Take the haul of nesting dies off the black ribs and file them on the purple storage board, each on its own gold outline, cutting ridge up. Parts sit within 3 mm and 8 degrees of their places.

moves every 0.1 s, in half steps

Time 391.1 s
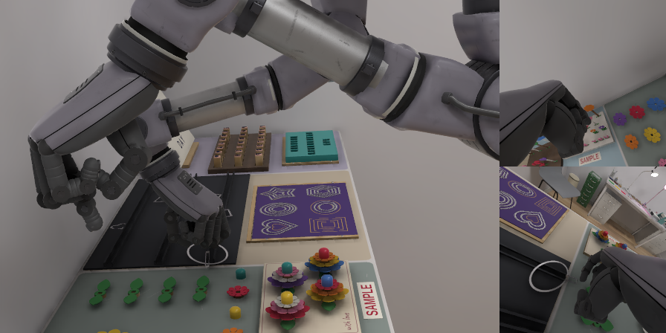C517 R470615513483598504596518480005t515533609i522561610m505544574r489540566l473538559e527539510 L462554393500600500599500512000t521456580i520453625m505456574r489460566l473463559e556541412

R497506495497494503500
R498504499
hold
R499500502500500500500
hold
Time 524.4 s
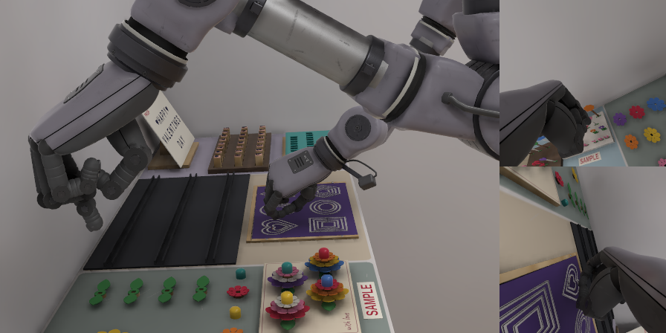C517 R506620556472584547408491462000t515539608i521550609m505544568r488541560l473539554e587517558 L462554393500600500599500512000t521456580i520453625m505456574r489460566l473463559e556541412

R496500493508528500500
R495500494509536497500
R494500494506538487500
R491500495503538478500
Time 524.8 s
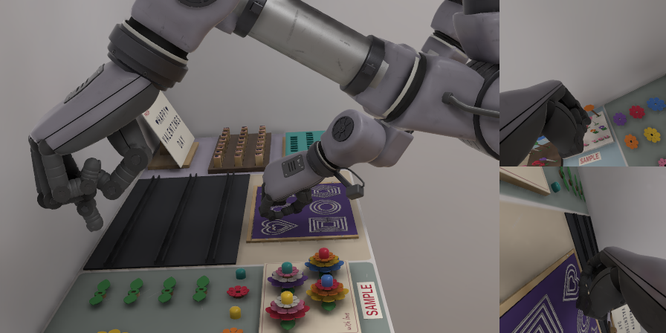C517 R505620555488582556401496485000t515539608i521550609m505544568r488541560l473539554e588521544 L462554393500600500599500512000t521456580i520453625m505456574r489460566l473463559e556541412

R492498498496530472500t500501499
R492498498491524468500
R494498498483516466500
R492500498474512463500
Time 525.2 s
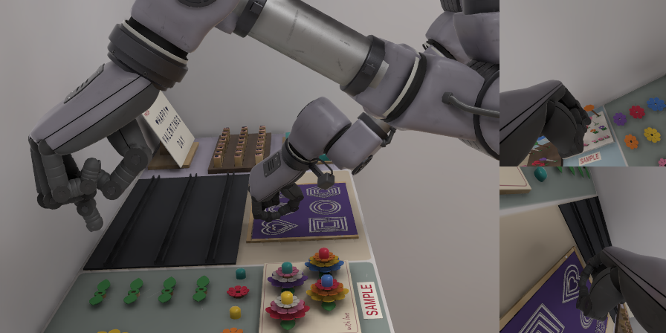C517 R505620555518585549402518503000t515539607i521550609m505544568r488541560l473539554e585526531 L462554393500600500599500512000t521456580i520453625m505456574r489460566l473463559e556541412

R492500498463504464500
R492498500456496468500t501502500
R494498500447488473500
R494500500443482480500
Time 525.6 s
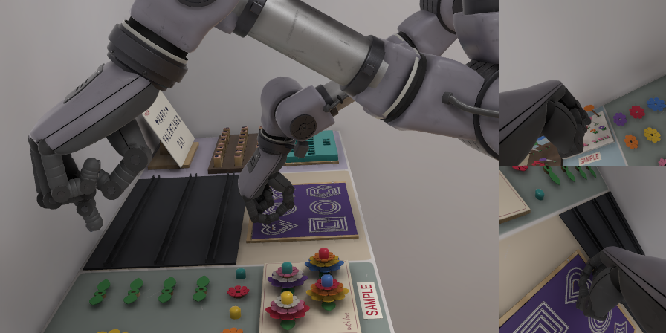C517 R505620553538590521409541491000t515539608i521550609m505544568r488541560l473539554e579528542 L462554393500600500599500512000t521456580i520453625m505456574r489460566l473463559e556541412

R493500502441480488500
R495498503442480497500
R498500501441480507500
R501502502446482513500
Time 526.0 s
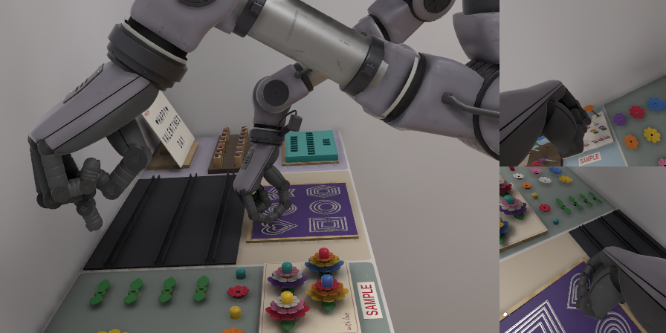C517 R504621551540591488415532459000t515539608i521550609m505544568r488541560l473539554e571523567 L462554393500600500599500512000t521456580i520453625m505456574r489460566l473463559e556541412

R499502504456486514500
R496502505466490515500
R499504504478494512500
R499502504485498508500
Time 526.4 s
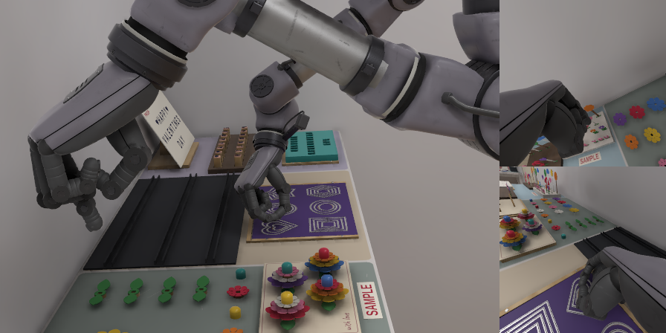C517 R504621551533589468416511446000t515539608i521550609m505544568r488541560l473539554e565520577 L462554393500600500599500512000t521456580i520453625m505456574r489460566l473463559e556541412

hold
hold
hold
R500508500
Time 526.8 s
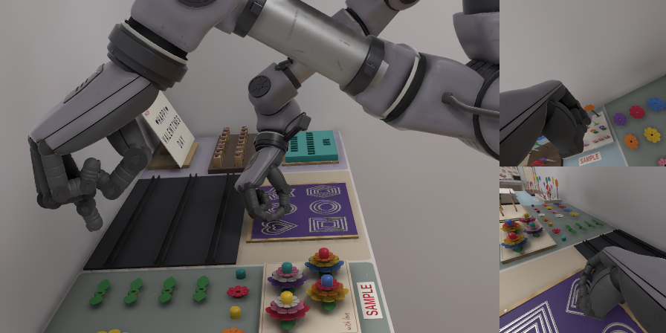C517 R503621551531588465416508446000t515539608i521550609m505544568r488541560l473539554e564520578 L462554393500600500599500512000t521456580i520453625m505456574r489460566l473463559e556541412

R500514500
R501514498
R500512500
R502510501
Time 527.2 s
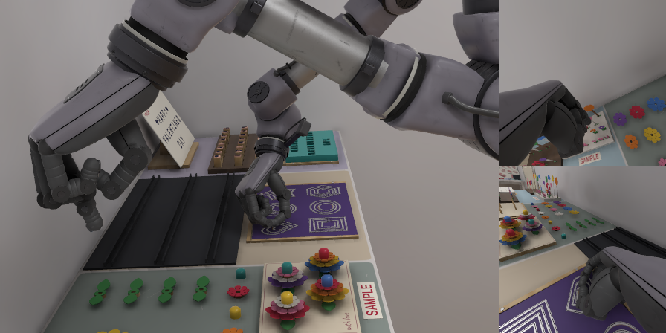C517 R503624551531588465416509446000t515539608i521550609m505544568r488541560l473539554e562522576 L462554393500600500599500512000t521456580i520453625m505456574r489460566l473463559e556541412

R502508501
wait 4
R500502500
hold
Rt500502499i500498499
Rt500503498i500497498m500500499r500500499l500500499
Rt500501499i500499499m500500498
Rm500500499
Rt500501500m500500501l500500501
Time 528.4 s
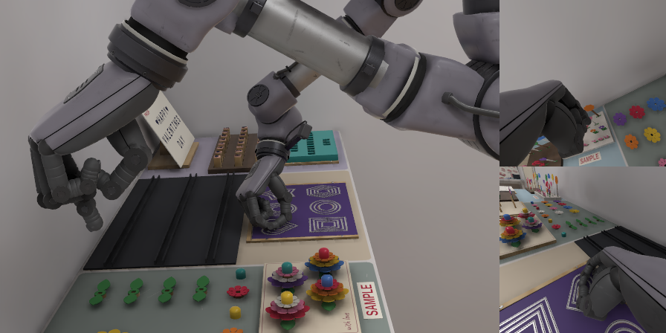C517 R504625551532588465416509446000t515539607i521550608m505544567r488541559l473539554e562522575 L462554393500600500599500512000t521456580i520453625m505456574r489460566l473463559e556541412

Rr500500501
R498500501
R495500503t500502499i500498499
R494500505t500501500i500499500m500500499r500500499l500500499
R496500505m500500499r500500499l500500499
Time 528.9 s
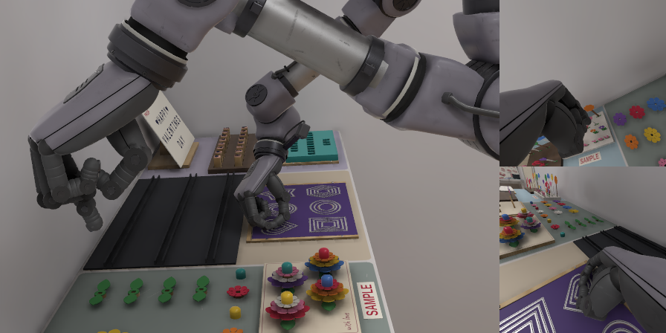C517 R503625552531588465416509446000t515539607i521550609m505544567r488541560l473539554e561522575 L462554393500600500599500512000t521456580i520453625m505456574r489460566l473463559e556541412

Rm500500501r500500501l500500501
Rm500500501r500500501l500500501
R500498500
R501494498t500502500i500498499
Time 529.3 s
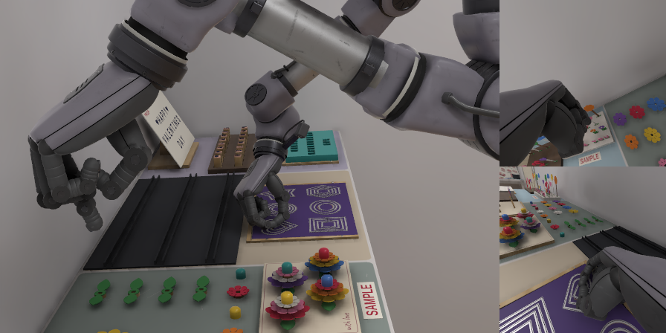C517 R503625552532588465416509446000t515539608i521550609m505544568r488541560l473539555e561522576 L462554393500600500599500512000t521456580i520453625m505456574r489460566l473463559e556541412

R502490499
R502486501i500498499
R500484500t501503499i500497499m500500499r500500499l500500499
R500484500t501504498i500496498
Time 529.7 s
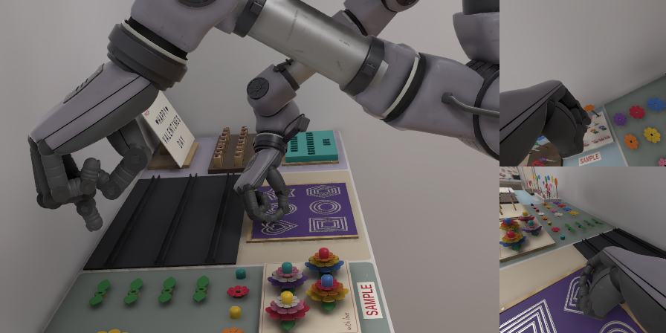C517 R503622552532588465416509446000t515540608i521550609m505544567r488541560l473539554e563520577 L462554393500600500599500512000t521456580i520453625m505456574r489460566l473463559e556541412

R500490500m500500498r500501498l500501498
hold
Rt501502499i500498499
Rt501501499i500499499m500500501r500499501l500500501
R500500500500498500500
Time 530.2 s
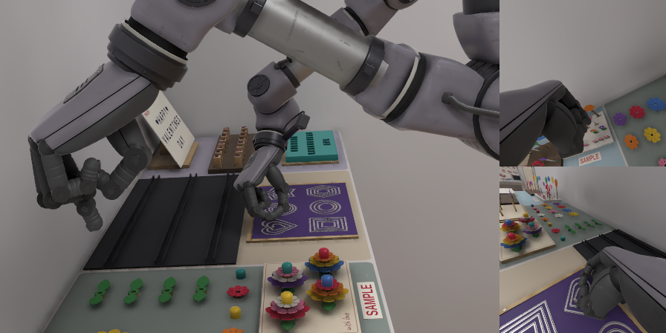C517 R503621552532588465416509446000t515540608i521549609m505544566r488542559l472539553e563519578 L462554393500600500599500512000t521456580i520453625m505456574r489460566l473463559e556541412

R498500499503490503500m500500502l500499502
R499498498508482509500r500500501
R501498496512470516500
R504498495516456522500
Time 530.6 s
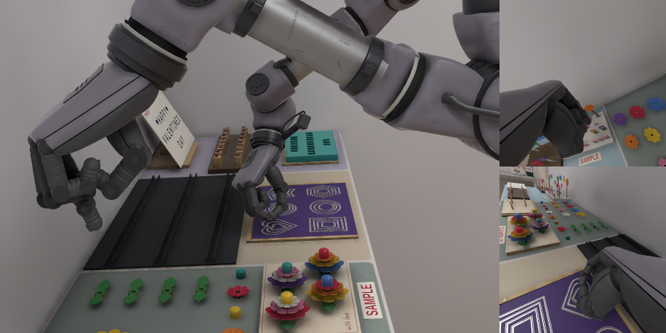C517 R503621552530592475424507435000t515539608i521550609m505544568r488541560l473539555e564520578 L462554393500600500599500512000t521456580i520453625m505456574r489460566l473463559e556541412

R504498495520444529500
R506500495520434537500
R507500498512432541500
R506500500508430542500
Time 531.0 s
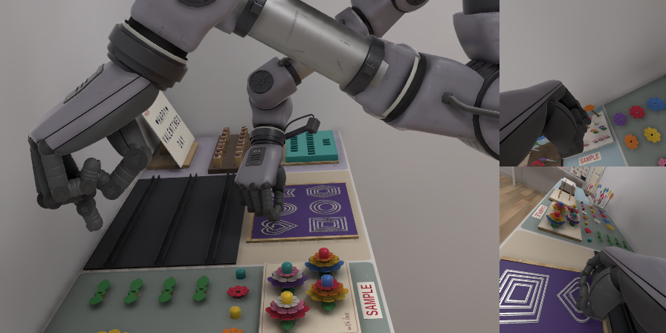C517 R503621552510599497461501408000t515539608i521550609m505544568r488541560l473539555e566520575 L462554393500600500599500512000t521456580i520453625m505456574r489460566l473463559e556541412

R508500502503430545500
R508500502499430546500
R508500507491430543500
R506502508485432541500
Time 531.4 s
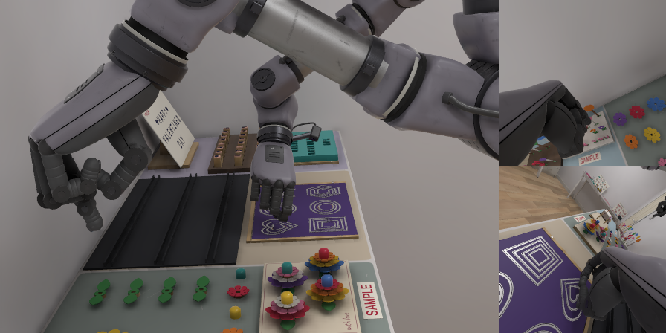C517 R504621552478597493513495401000t515539608i521550609m505544568r488541560l473539555e566519578 L462554393500600500599500512000t521456580i520453625m505456574r489460566l473463559e556541412

R501502509483440535500
R501502504485452527500
R501502504488464519500
R501502504490476512500
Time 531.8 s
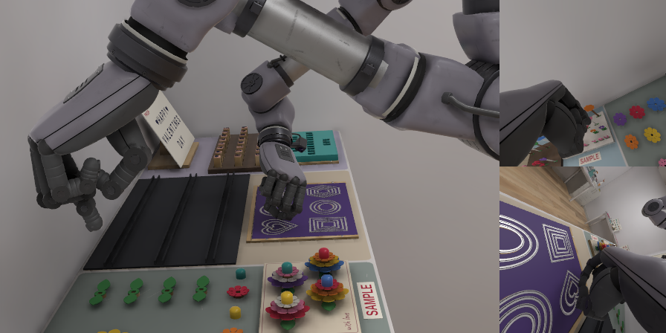C517 R504621553464589471550492414000t515539608i521550609m505544568r488541560l473539555e560520579 L462554393500600500599500512000t521456580i520453625m505456574r489460566l473463559e556541412

R499502502
hold
hold
hold
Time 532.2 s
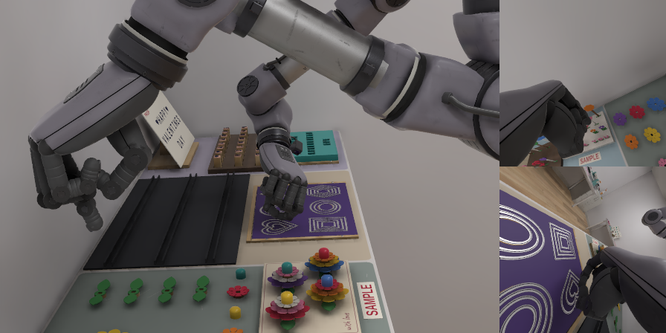C517 R504621553464587468554491416000t515539608i521550609m505544568r488541560l473539555e559520579 L462554393500600500599500512000t521456580i520453625m505456574r489460566l473463559e556541412

R498508499
R498516499
R498516499
R500512500
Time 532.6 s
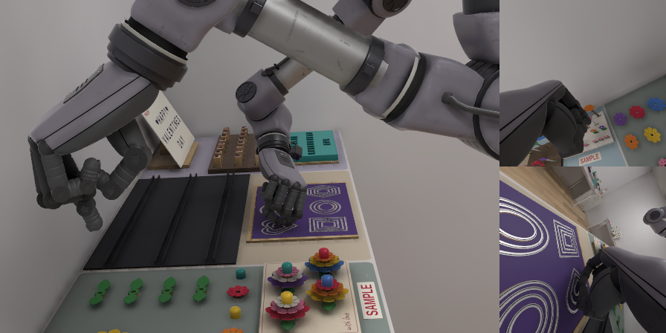C517 R503624553464587468554491416000t515539608i521550609m505544568r488541560l473539555e557522577 L462554393500600500599500512000t521456580i520453625m505456574r489460566l473463559e556541412

R500506500
R500502500
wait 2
R501500502500498500500
hold
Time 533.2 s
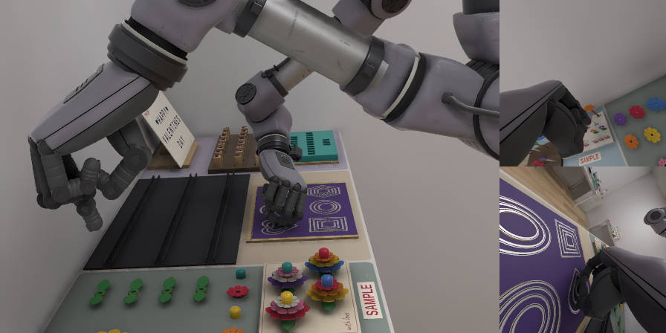C517 R504624553464587467555491417000t515539608i521550609m505544568r488541560l473539555e557523577 L462554393500600500599500512000t521456580i520453625m505456574r489460566l473463559e556541412

R501502504
hold
R501500502
hold
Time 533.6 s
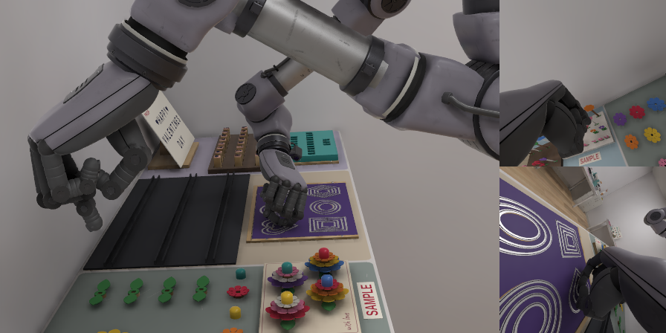C517 R504624554464588467555491417000t515540608i521550609m505544568r488541560l473539555e557523577 L462554393500600500599500512000t521456580i520453625m505456574r489460566l473463559e556541412

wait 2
R501502502
hold
R501500502
hold
R501500502
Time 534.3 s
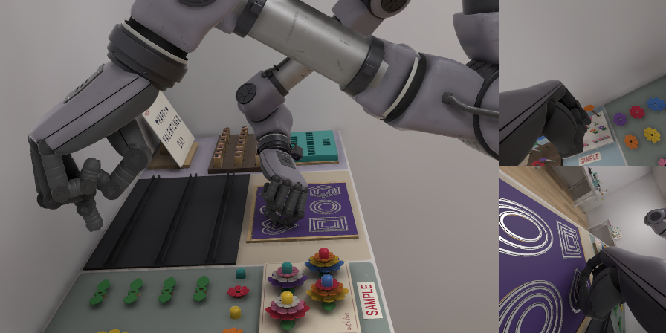C517 R504624554464587467555491417000t515540608i521550609m505544568r488541560l473539555e557523577 L462554393500600500599500512000t521456580i520453625m505456574r489460566l473463559e556541412

hold
R500498500
R501494498
R501490498
R500486500
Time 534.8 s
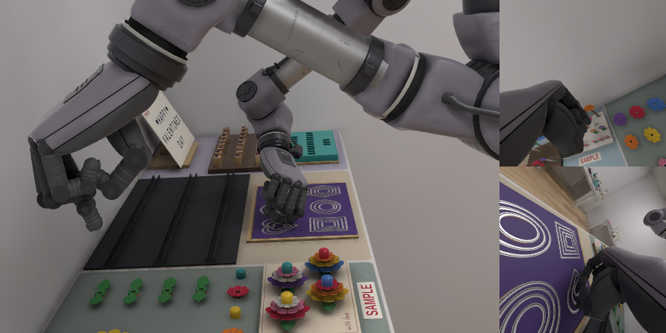C517 R504623554464587467555491417000t515540608i521550609m505544568r488541560l473539555e558522578 L462554393500600500599500512000t521456580i520453625m505456574r489460566l473463559e556541412

R500484500
R500484500
R500490500
hold
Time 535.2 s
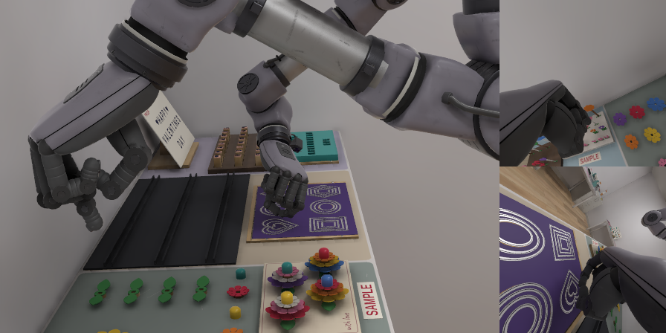C517 R504620554464588467555491417000t515540608i521550609m505544568r488541560l473539555e559519580 L462554393500600500599500512000t521456580i520453625m505456574r489460566l473463559e556541412

hold
R498496499503508497500
R498490499506518494500
R499486498510532488500
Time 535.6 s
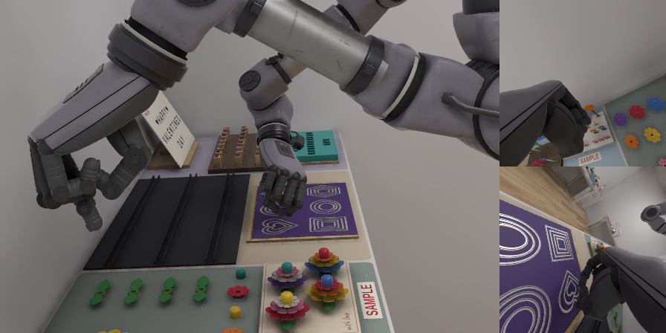C517 R504619554464589472549492413000t515540608i521550609m505544568r488541560l473539555e561518581 L462554393500600500599500512000t521456580i520453625m505456574r489460566l473463559e556541412

R499484498512544483500
R499484498512556474500
R497486497511566470500
R494492498507568469500
